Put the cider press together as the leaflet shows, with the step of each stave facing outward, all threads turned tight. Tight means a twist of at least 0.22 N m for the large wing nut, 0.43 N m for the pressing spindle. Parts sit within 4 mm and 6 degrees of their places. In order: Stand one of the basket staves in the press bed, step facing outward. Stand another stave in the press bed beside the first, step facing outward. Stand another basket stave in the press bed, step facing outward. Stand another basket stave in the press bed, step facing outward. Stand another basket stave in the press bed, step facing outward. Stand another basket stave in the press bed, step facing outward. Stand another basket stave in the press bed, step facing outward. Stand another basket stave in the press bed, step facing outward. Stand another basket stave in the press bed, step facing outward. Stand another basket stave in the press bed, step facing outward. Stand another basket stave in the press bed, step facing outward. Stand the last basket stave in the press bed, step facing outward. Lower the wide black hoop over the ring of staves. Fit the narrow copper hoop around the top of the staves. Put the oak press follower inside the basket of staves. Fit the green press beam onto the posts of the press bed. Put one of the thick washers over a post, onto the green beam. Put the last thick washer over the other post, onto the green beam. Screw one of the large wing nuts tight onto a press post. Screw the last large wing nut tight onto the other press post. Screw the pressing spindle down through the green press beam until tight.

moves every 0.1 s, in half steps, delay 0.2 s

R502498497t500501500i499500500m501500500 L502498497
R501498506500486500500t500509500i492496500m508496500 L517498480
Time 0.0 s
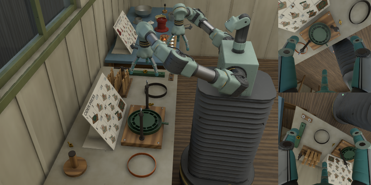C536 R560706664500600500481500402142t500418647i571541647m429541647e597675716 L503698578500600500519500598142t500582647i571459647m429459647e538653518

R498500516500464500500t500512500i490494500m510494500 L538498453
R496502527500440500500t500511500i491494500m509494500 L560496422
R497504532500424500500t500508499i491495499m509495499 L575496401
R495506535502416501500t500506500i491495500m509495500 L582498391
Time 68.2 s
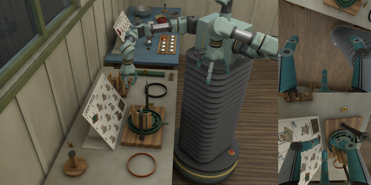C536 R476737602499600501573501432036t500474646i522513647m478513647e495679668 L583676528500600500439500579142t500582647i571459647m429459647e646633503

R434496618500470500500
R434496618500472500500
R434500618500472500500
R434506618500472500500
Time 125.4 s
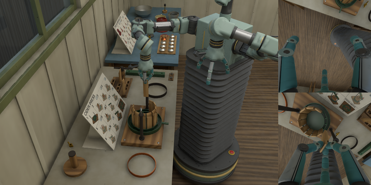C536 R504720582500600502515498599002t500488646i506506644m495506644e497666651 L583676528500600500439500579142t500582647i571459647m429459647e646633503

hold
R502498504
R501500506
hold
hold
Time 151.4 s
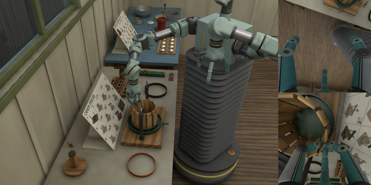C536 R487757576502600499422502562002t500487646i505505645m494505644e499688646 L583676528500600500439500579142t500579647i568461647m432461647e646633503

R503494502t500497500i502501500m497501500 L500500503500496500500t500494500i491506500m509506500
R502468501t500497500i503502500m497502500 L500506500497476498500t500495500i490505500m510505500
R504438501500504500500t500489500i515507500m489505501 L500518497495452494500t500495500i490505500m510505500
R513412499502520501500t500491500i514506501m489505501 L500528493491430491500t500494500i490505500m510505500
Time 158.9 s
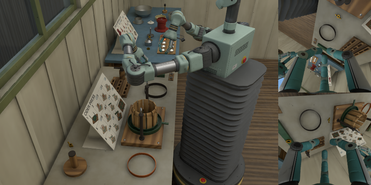C536 R540717665464587465438450439034t500475646i521512646m478513646e610708711 L500717626536587535438550439014t500515646i513492646m487492646e492679536

B500505474
B500504481
B500502489
hold
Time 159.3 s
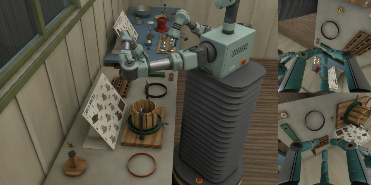C536 R545717671461587469433450445034t500475646i521512646m478513646e620708710 L502717636539587532433550445014t500515646i513492646m487492646e485679547

hold
R503502500 L504502501
R504528501t500508500i493496500m507496500 L503528502
R505558503t500503499i497498499m503498499 L504558505
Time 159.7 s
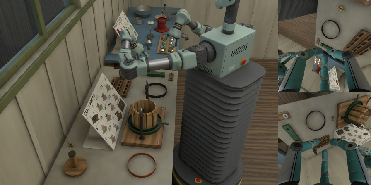C536 R546717672461587469432450446034t500475646i521512646m478513646e622708710 L502717637539587531432550446014t500515646i513492646m487492646e484679550

R505590506500502500500t500510496i486492494m514492494e535556488 L504590508500502500500
R506606509t500504500i496498500m503498500e544558487 L503606510
R506616509500504500500t500501502i499499502e549564483 L502614511
R509618509t500500502i502501503m499501503 L502616511500502500500
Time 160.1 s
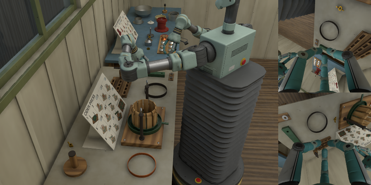C536 R546728672461587469432450446015t500483644i513507644m487508643e625713708 L502728638540586531432550447014t500515646i513492646m487492646e484683550

R507618507t500503499i496498498m504498499 L505618511
R507618507502502501500t500514494i483490490m517490491 L505618511500502503500
R506618509t500503499i495497498m504497498 L503618510500502503500
R507618507500502500500t500508496i489494494m511494494 L502618511
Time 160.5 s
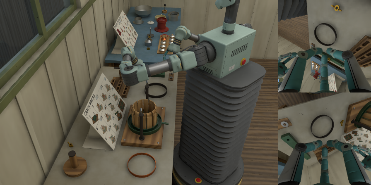C536 R547749674461587469431450447011t500485645i511507645m489507645e633724705 L502749640541586530432551447014t500515646i513492646m487492646e485691552

R507618507500502500500t500495503i507505504m494504504e531544470 L505618511500502500500
R505616506t500495503e525538471 L503614510
R505606503e520534472 L503606507
R503590502502502501500i503502502 L502590504
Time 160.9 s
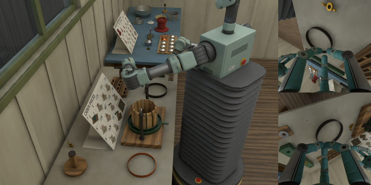C536 R548770675460587470430450448004t500489645i508504644m492504644e639734698 L502771642541586530431550449014t500515646i513492646m487492646e487701556

R503558500 L504558501500500503500
Rm499501500
hold
L503496500
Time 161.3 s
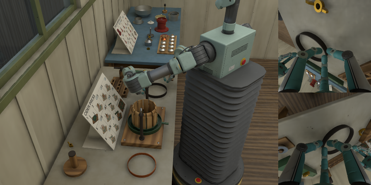C536 R548785676460587470430450449013t500485647i513508647m488507646e642740694 L502786643540587530430550449014t500515646i513492646m487492646e490710560

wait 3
L502496501
R502496501 L500494503
hold
L502496501
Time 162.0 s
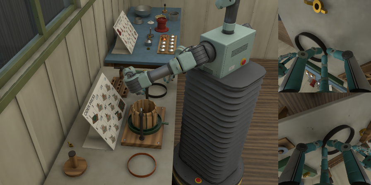C536 R548786676460587471430450449014t500485647i513508647m487507646e642740693 L502786643540587530430550449014t500515646i513492646m487492646e490710560

hold
hold
R502514501499500502500t500505500i495497500m504498500 L504514501t500496500i496503500m504502500
R500530500 L506530502500502500500
R500542497t500505500i495497500m504498500 L508542503t500496500m504503500
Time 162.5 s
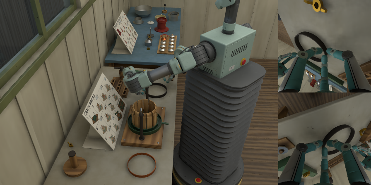C536 R548786676460587471430450449014t500485647i513508647m487507646e642740693 L502786643540587530430550449014t500514646i513492646m487492646e490710560

R495538494t500505500i495497500m504497500 L509540504t500496500i496502500m504503500
R491524491t500505500i495497500m504497500 L514526508500500500500t500496500i496502500m504503500
R486512488t500505500m504497500 L518512510t500496500i496502500m504502500
R486502488t500502499i496498498m503499499 L518500513t500496500i496503500m504502500
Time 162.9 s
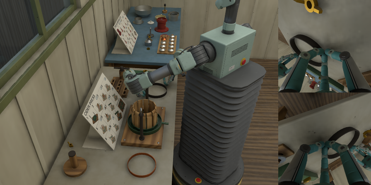C536 R547793676460586470430450449001t500492647i507504647m492505647e641743691 L503793644541587529430550449003t500509646i508495647m492495647e491713562

R486498488t500506497i492495495m506497496 L521498512t500496498i495503497m505503497
R491496491m507496496 Lt500495498i494503497m506504497
Ri493497496 Li494502497m506503497
L511498505
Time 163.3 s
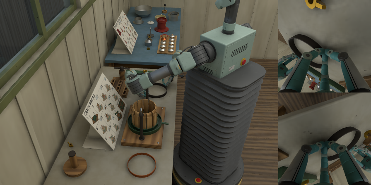C536 R544794674460587471430450449000t500492648i506502647m493503647e639743689 L505794646540587529430550449000t500508647i507498647m493498647e492715564

Rt500506497m506499498
Ri493499497
R496492495 L511494505t500494497
R496468495t500506497 L510468507m506501497
R495436497 L510438507501500498500m506500497
R495406504t500506497i494500497m505500497 L507406515t500494497i494500497
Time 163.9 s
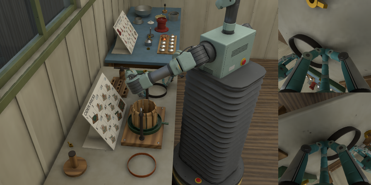C536 R544793674460587471430450449000t500491648i507501647m493502647e638743689 L506794646540587529430549449000t500509648i507499647m493499647e492715564

R494392513 L508394520
R493390527499498502500t500506497i494501497 L506390533501498498500t500495497i495499498
R490392539497496500500t500505497 L505392545m505499498
R488396548 L504396554501496498500
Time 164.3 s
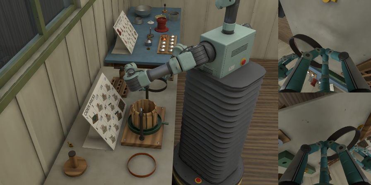C536 R544779676460587471430450449000t500491648i507501647m493501646e638738694 L505779648540587529430550449000t500509648i507499646m493499647e489709563

R486398554499494502500 L503398558i495499498
R488398555i494502498m505501498 L502400560500496500500
R487398557499494502500 L503398561i495498498
R488398555t500505497i495502498 L502398560501496498500
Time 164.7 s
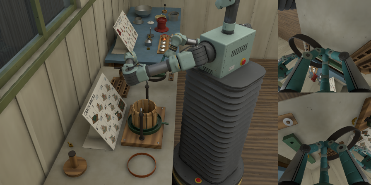C536 R542762686461587470431450447000t500491647i507501646m493501646e634728703 L504762656539587530431550447000t500509647i507499646m493499646e487702567

R487398557499496502500 L505398559
R488400555499496502500 L502400560501496498500
R487400557499494502500t500504498 L503398561t500495497
R488400555i495503498 L502398560500496500500m505498498
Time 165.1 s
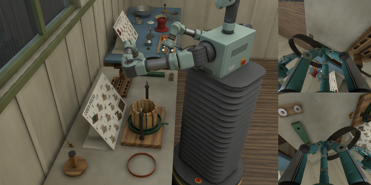C536 R540745697461587469432450446000t500490647i507500646m493501646e631716710 L503745666539587531433550445000t500509647i507499646m493499646e485695576

R488400555500494503500 L503400558
R489404551 L504406554501496498500t500496498
R491416545500496500500 L504416549i496498498
R493442527 L506442533
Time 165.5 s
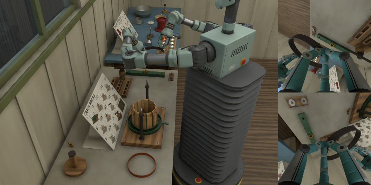C536 R538729707462586467434450444000t500490647i507501646m493501646e627702714 L502729676538587532434549444000t500509647i507499646m493499646e485687586

R496468509 L507468517
L508488506502500501500m504498498
hold
hold
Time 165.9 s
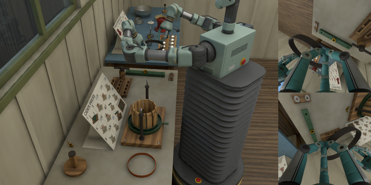C536 R537720713463587467434450444000t500490647i507501646m493501646e624692716 L501721681538587532435550443000t500510647i507499646m493499646e486681593

Rt500504498i495503499
B497503499
Li496497499 B492508499
Rt500503498i496504499 B487514499
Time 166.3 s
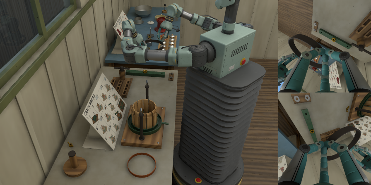C536 R537720713463587467434450444000t500490647i507501646m493501646e624692716 L501720681537587533435550443000t500509647i507499645m493499645e486681593

R498492482500498503500 L507492493 B481519500
R497492483 Lm504498499 B476525499
B470530499
B466535498
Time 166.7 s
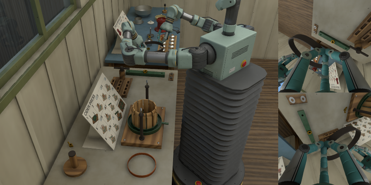C536 R536720705462587467434450444000t500490646i507501646m493501646e624692709 L501721674537587532435549443000t500509647i507499645m493499645e485680586

Lt500497498 B462539499
Lm504498499 B458543498
B455546498
B452549498
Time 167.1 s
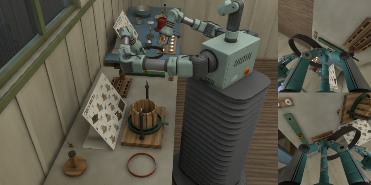C536 R534720684462586467434450444000t500490646i507501646m493501646e622692690 L498720653537587532434549443000t500510646i507499645m493499646e482680567

Rm504502499 B450551499
B449553498
B448554498
Ri496504499 B448554498
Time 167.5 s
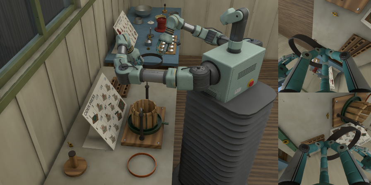C536 R531720656462586468434450444000t500490646i507501646m493501646e619692662 L495720625538587532434550444000t500510646i507499645m493499646e479681540

B448553498
B449552498
B451550498
B454547498
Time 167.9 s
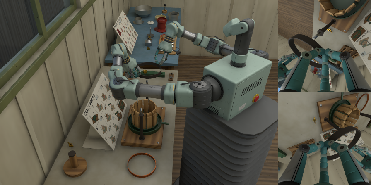C536 R527720626462587468434450444000t500490646i507501645m493501646e615692631 L490720595538587532434550444000t500510646i507499645m493499646e474681510

B457544498
B460541498
B464537499
B468533499
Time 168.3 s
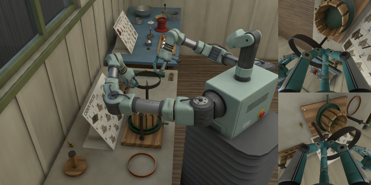C536 R523720599461587468433450445000t500490646i507501645m493501646e611692603 L487720568538587532433550444000t500510646i507499645m493499646e470681483

B473528499
B478523499
B484517499
Rt500503498 B489511499
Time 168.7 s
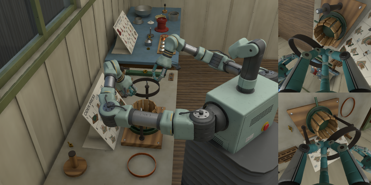C536 R521720581461587468433450445000t500490646i507501645m493501646e609692584 L484720551538587532433550445000t500510646i507499645m493499645e467681464

hold
hold
hold
hold
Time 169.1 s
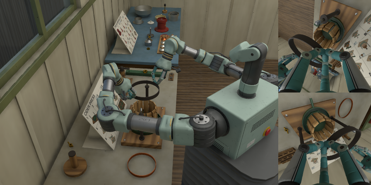C536 R520720576461587468433450445000t500490646i507501645m493501646e608692577 L483720545538587532433550445000t500510646i507499645m493499645e466681458

hold
hold
hold
hold
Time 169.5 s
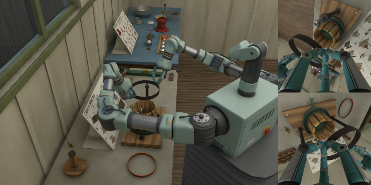C536 R520720577461587468433450445000t500490646i507501645m493501646e608692577 L484720546538587532433550445000t500510646i507499645m493499645e466681458

hold
R497518500 L508518510
R497542505500500503500 L507540515502502501500
R496564509 L506562519i497496499
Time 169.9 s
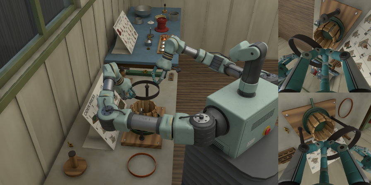C536 R520720577461587468433450445000t500490646i507501645m493501646e608692577 L484720546538587532433550445000t500510646i507499645m493499646e466681458

R496574509 L505572518
R497582505500500503500 L507584515502500501500
R500590497 L507590507m504497499
R499580494 L509580504
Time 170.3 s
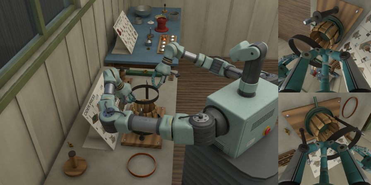C536 R520732579461586469433450445000t500490646i507501645m493501646e608697576 L483732549538587532432549445000t500510646i507499645m493499645e467685459

R499566492 L509566501i496497500
R499552492 L509552501
R499546492 L509546501t500497498
R499542492 L509540501
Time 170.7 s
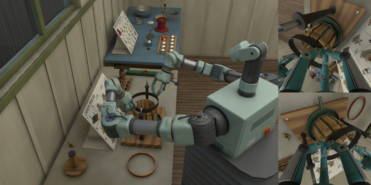C536 R520746580460586469433449445000t500490646i507501645m493501646e609705573 L483746549537587532432549445000t500510646i507499645m493499645e469693460

R497538493 L508538503
R499524492 L508524503
L509512501t500497499
hold
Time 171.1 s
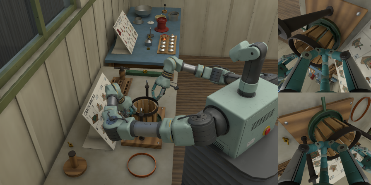C536 R520754580460586469433449445000t500490646i507501645m493501646e609709572 L483754549537587532432549445000t500510646i507499645m493499645e470698460

hold
hold
R497500493502500501500 L508498503503502500500
R497504493 L509502504504502501500
R497506493502500504500 L509506504m504498499
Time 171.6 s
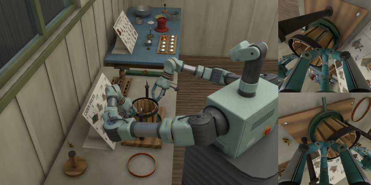C536 R520755580460586469433450445000t500490646i507501645m493501646e609710571 L483755549537587532432549445000t500510646i507499645m493499645e470699460

R497506493 L509508501
R499508492500498503500 L509508501502500501500
R499510492 L509510501
R499516492 L509514501
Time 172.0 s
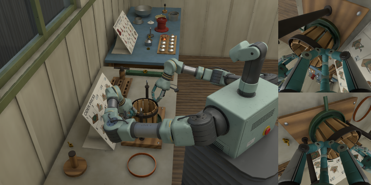C536 R520757580459586471434450445000t500490646i507501645m493501646e610711571 L483757549537587533432549446000t500510646i507499645m493499645e470700460

R497522493 L509522501
R499530492 L508530503
R499538492 L508538503
R499548492 L509550501
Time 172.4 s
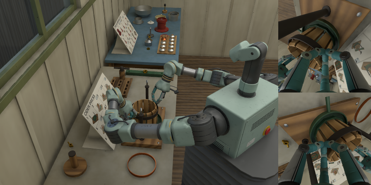C536 R520760580459586471434450444000t500490646i507501645m493501646e609713570 L483760549536587533432549446000t500510646i507499645m493499645e471702460

R497558493m504501498 L509558501
R497558493m504501499 L509558501
R497550493 L508550503
R499540492 L509542501
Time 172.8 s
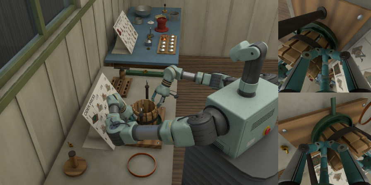C536 R520770580459586470434450444000t500490646i507501645m493501645e609716568 L483770549536587533432549446000t500510646i507499645m493499645e473706460

R499532492 L509532501
R499518492 L510518502
R499506492 L509506501
hold
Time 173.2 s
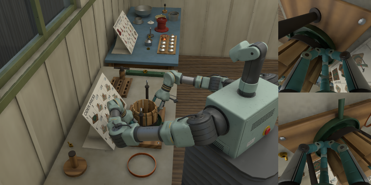C536 R520778580459586470434450444000t500490646i507501645m493501646e607720565 L483778549536587533432549446000t500510646i507499645m493499645e475710462

hold
R511492505t500502499i497504500m503502499 L496492492t500498498i497496499m503498499
R522482513t500498500i502507501m499504500 L483482483t500502499i502494500m499495500
R526450518t500492500i507510501m494506500e517486517 L478450479t500507500i507492501m494493501
R522416513t500491501i509508501m493505501 L481416482t500508501i508494501m492494501
